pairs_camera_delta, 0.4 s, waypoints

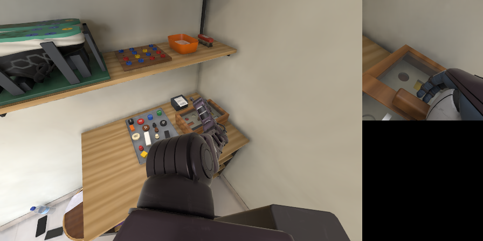R 159 -58 883, -13 48 87, 85 -39 34, 35, tips 13 16 104, 20 63 105, 5 63 105, -8 34 56, -18 33 50. Base. Head -83 49. Camera 754, 0 -66 -75

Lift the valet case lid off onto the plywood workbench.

position x=+0 y=+1 z=+1 rotation rx=-0.4 ry=-0.4 rz=-0.4 grip=-10 thumb thumb_x=+0 thumb_y=+5 thumb_z=+0 index index_x=+0 index_y=-5 index_z=+0 middle middle_x=+0 middle_y=-5 middle_z=+0 ring ring_x=+0 ring_y=+1 ring_z=+0 little little_x=+1 little_y=-1 little_z=+0
